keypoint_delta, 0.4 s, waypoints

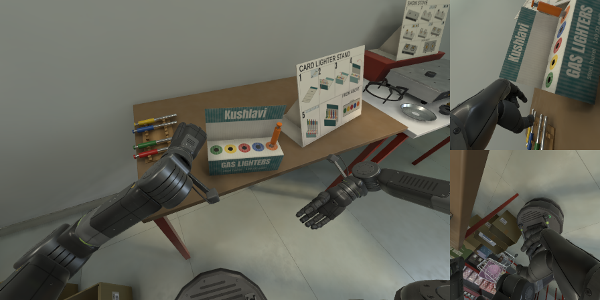R 258 512 199, -87 -8 -49, -10 99 2, 29, tips 15 25 125, 21 69 126, 4 69 125, -13 69 121, -27 72 109. L -96 372 354, -33 71 62, -52 42 -75, 18, tips 15 -24 124, 15 -70 126, 6 -43 74, -10 -40 66, -22 -39 59. Base. Camera 491, 2 75 66, 100 -3 0

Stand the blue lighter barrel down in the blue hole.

R500500500501496500500505500t500500500i500501500m500501501r500499500l500500500 L411488635540546422511550445t500499500i500501500m500500500r500500500l500500500 B500500500
